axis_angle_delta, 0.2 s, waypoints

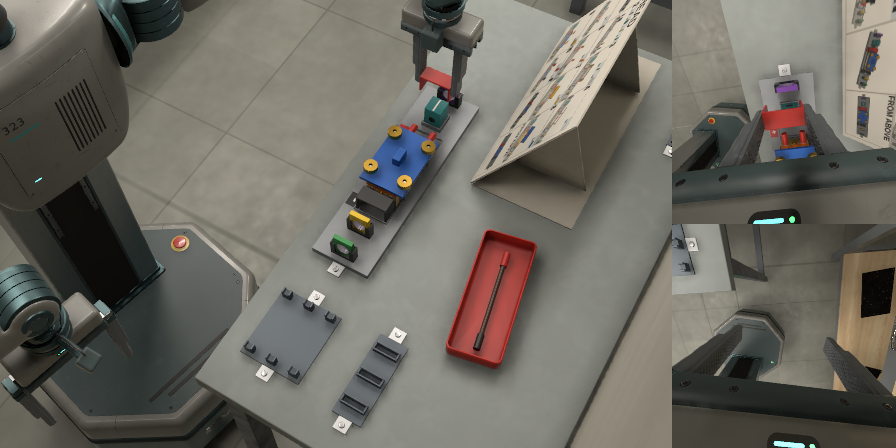R 437 -221 1024, 0 0 -100, 0 -100 0, 128. L 429 561 982, 0 1 -100, 98 21 0, 59. Base. Camera 1054 -259 2198, -39 34 -86, 72 69 -5

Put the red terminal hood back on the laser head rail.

right position: 0.0 0.0 0.0; rotation: 0.99 -0.13 0.10 0.1
left position: 1.9 -5.3 -0.1; rotation: -0.80 -0.60 0.02 0.6; gripper: 5.0
base: 0.0 0.0 0.0
